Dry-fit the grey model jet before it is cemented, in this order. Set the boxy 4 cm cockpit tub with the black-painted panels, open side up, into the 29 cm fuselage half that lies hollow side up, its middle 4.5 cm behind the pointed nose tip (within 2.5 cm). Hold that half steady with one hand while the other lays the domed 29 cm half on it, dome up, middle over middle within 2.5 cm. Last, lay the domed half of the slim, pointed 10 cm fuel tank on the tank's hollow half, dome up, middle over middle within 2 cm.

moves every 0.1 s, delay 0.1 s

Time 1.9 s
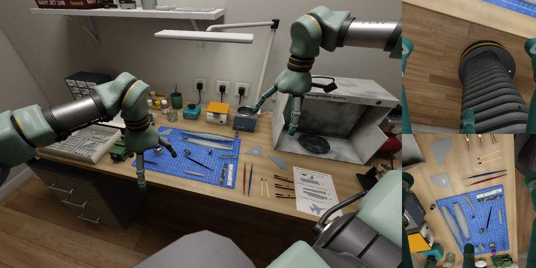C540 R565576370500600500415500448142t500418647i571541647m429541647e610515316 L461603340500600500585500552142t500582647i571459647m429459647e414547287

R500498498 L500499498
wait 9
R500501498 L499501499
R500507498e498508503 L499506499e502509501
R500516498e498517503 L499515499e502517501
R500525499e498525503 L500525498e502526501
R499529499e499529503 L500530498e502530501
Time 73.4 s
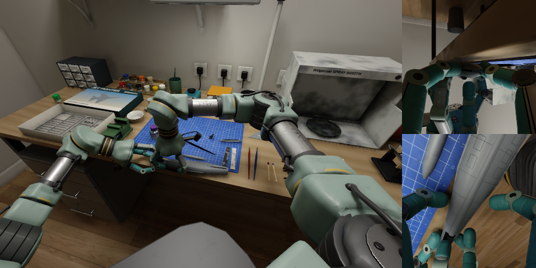C540 R477619348500600501474501403057t500463639i531519638m469519638e548563348 L462617352586550513462543582023t500521646i518490646m485491645e409592274

Rt500500499
Rt500501499
Rt500499500
hold
hold
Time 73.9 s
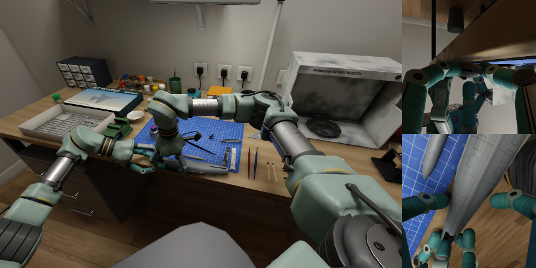C540 R477619348500600501474501403058t500463639i532519638m468518639e548563348 L462617352586550513462543582023t500521646i518490646m485491645e409592274

R499497499t500498502i502501503m498501503 Li500501500
R500495498t500497504i504502505m496502505 Lt500499500i499500500
R502494498t500496505i504502505m496502505 Lt500502500i501499500m499499500
R506493498t500499502 L501497498t500501500m499500500
R511493497t500497504i503502504m497502504 Lt500502500i502499500m498499500
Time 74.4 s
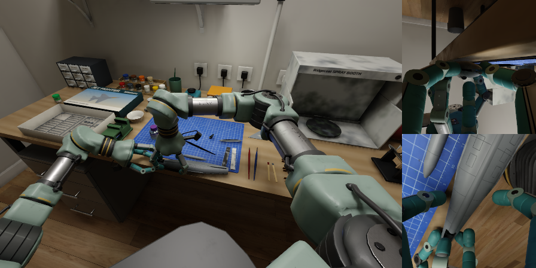C540 R478618348500600501474501403067t500459643i536521643m464521643e548562348 L462617352586550513462543582025t500522647i519489647m484491645e409592274

R517493496i501501503m499501503 L500496499t500501500i501500500m499500500
R522495495t500495503i503501502m497502502 L494494500t500508500i507496500m491495501
R526497495t500497501 L487491501t500503500i504498500m494497501
R524499495500498500500 L479488500t500509500i509495500m489494501
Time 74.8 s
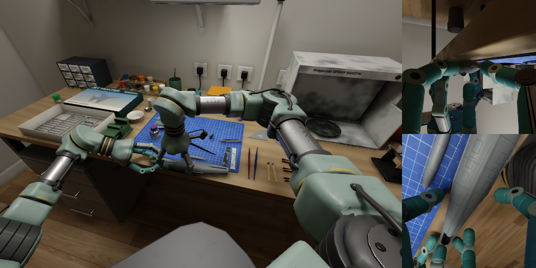C540 R483616347500600501474501403074t500455646i539522646m461523647e553561347 L462616353586550513462543582034t500527647i522488646m480489646e409592274

R520500495500497499500 L473486498
R517501496500495499500 L469483489i505497500m494496500
R516502496499494499500 L466481479
R513504497499495500500 L462478470e468500477
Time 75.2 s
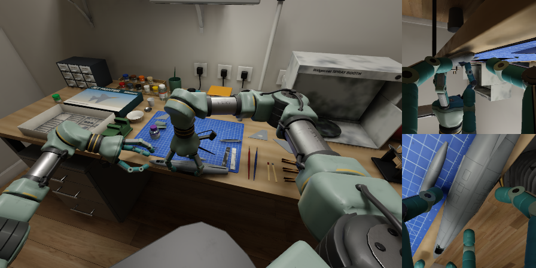C540 R490617346500600501478501403076t500454647i540522646m460523647e560561347 L452612352585550513462543582050t500534647i529484647m471484646e405588274

R508505497 L461477465
R504504498500498500500 L461478464
L464479466
L471483472
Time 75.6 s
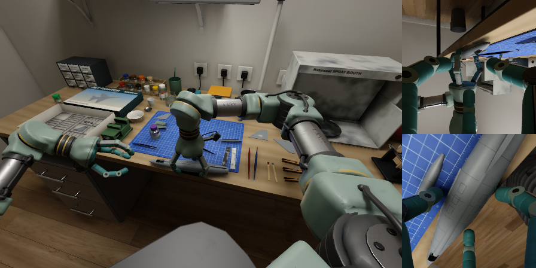C540 R493618345500600500481500402076t500454647i540522646m460523647e563562346 L439604341585550513462543582051t500534647i529483647m471483646e394588265

L479487479
L489492487
L495495494
hold
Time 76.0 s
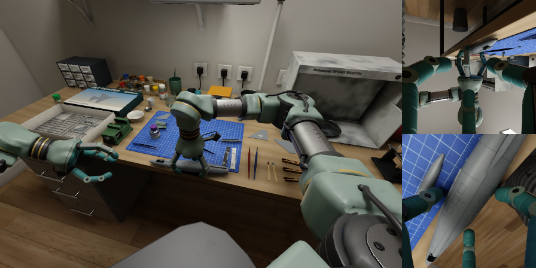C540 R493618345500600500482500402076t500454647i540522646m460523647e564562346 L433601335585550513462543582051t500534647i529483647m471483646e387586258

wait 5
L501499499
hold
hold
R500500499t500502500i497499500m503498500
Rt500504500i495498500m505497500
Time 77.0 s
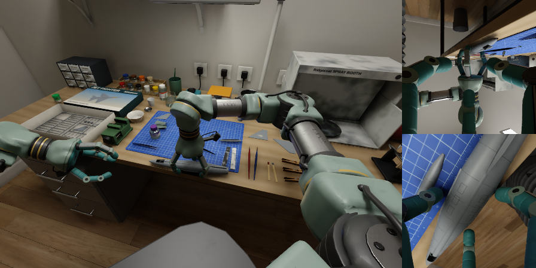C540 R493618345500600500482500402076t500454647i540522646m460523647e563562346 L432601335586550513462543582051t500534647i529483647m471483646e387586258

R500502500t500503499i499500500m501499500
R500502500t500504499i495497499m504497499
Rt500502496i498499496m502499496
Rt500503494i497498494m503498494
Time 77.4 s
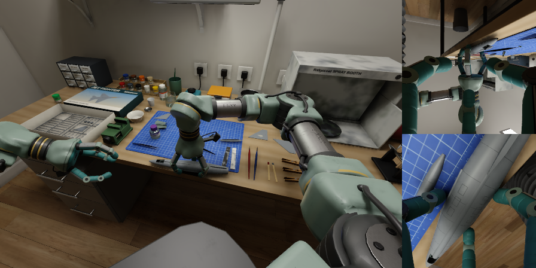C540 R493619346500600500482500402067t500459646i536521646m464520646e563562346 L432601335586550513462543582051t500534647i529483647m471483646e387586258

R500500498t500501500i499500500m501500500
Rt500502500i498499500m502499500
Rt500504499i497498499m503498499
hold
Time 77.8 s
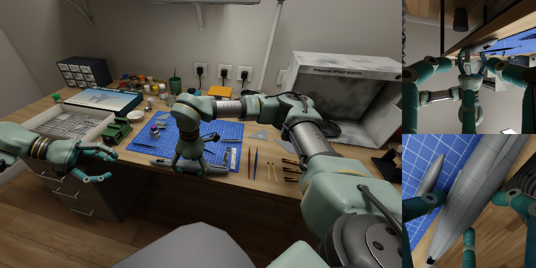C540 R493619345500600500482500402062t500460643i533520644m466520644e563562346 L432601335586550513462543582051t500534647i529483647m471483646e387586258

hold
hold
R501497499
R501494499
R500491499
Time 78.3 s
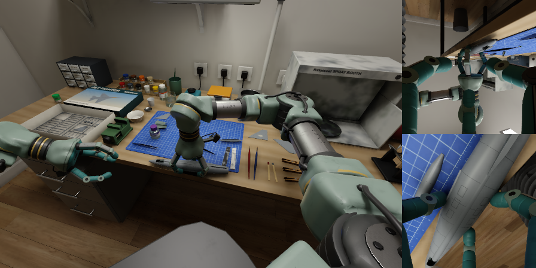C540 R493620345500600500482500402060t500461642i532519642m468519642e563563346 L432601335586550513462543582051t500534647i529483647m471483646e387586258

R500489499
R500491499
hold
hold
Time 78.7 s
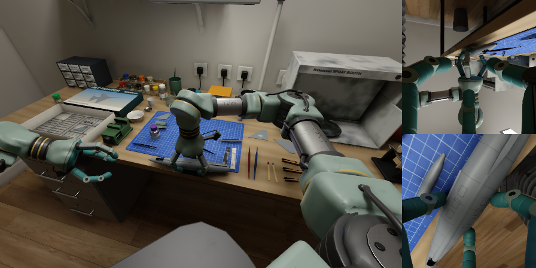C540 R493617345500600500482500402060t500461642i532519642m468519642e563561346 L432601335586550513462543582051t500534647i529483647m471483646e387586258

hold
R501493503
R502488507
R506484517
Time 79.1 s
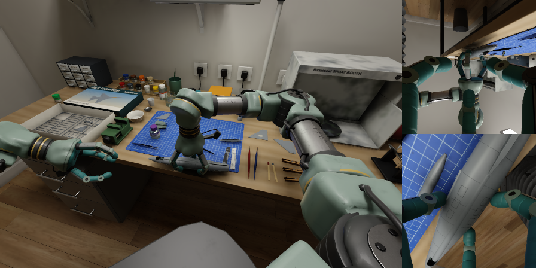C540 R494616346500600500482500402060t500461642i532519642m468519642e564561346 L432601335586550513462543582051t500534647i529483647m471483646e387586258

R509484526500501500500
R512486536500502500500
R514489542
R515493547501502500500
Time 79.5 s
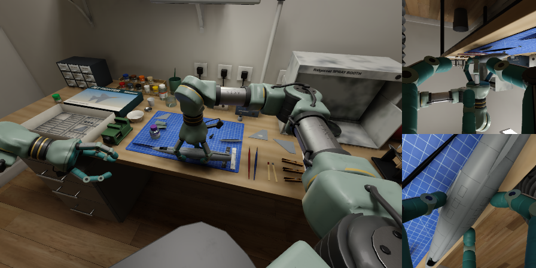C540 R497611355500600500481500402060t500461642i532519642m468519642e566557346 L432601335586550513462543582051t500534647i529483647m471483646e387586258

R517496550501502500500
R518498553501502500500
R518498554501503500500
R518499554
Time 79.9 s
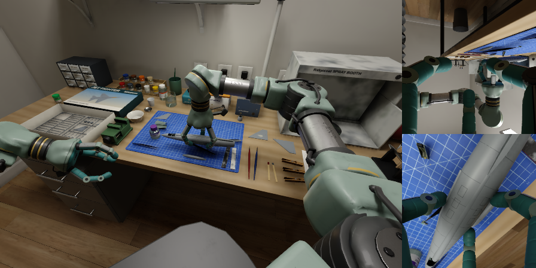C540 R502610373500600500479500402060t500461642i532519642m468519642e567554345 L432601335586550513462543582051t500534647i529483647m471483646e387586258

R517498553501503500500
R517498553
R517499552501502500500
R516501547501502500500
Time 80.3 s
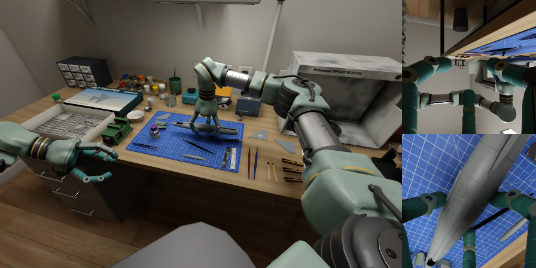C540 R508610391500600500476500403060t500461642i532519642m468519642e564553346 L432601335586550513462543582051t500534647i529483647m471483646e386586258

R514504542m501497499
R512509534
R510514528501501500500
R507515520
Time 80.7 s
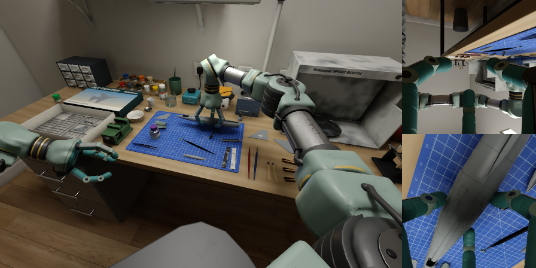C540 R513613405500600500474500403060t500461642i532519642m467519642e555553347 L432601334586550513462543582051t500534647i529483647m471483646e386586258

R504513513
R502510507
R501508502
R501505499
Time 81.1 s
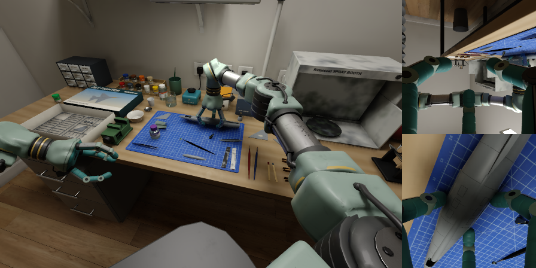C540 R515618410500600500474500404060t500461642i532519642m467519642e549556348 L433601334586550513462543582051t500534647i529483647m471483646e387586258

Rt500502500i500499500m501498500
R500498498t500501500m500499500
Rt500499501i501500501m499500501
R500495498t500498503i502501503m498501503
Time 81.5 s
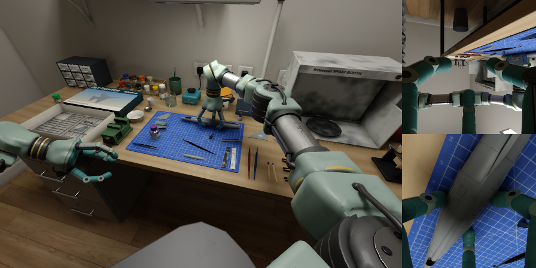C540 R515619411500600500474500404061t500461642i532519642m467519642e548557348 L433601334586550513462543582051t500534647i529483647m471483646e387586258

R500495497t500500501i500500501m500500501
R500495497t500499501i501501502m499501502
Rt500495503i505503503m496503503
R500497498i506503503m495503503
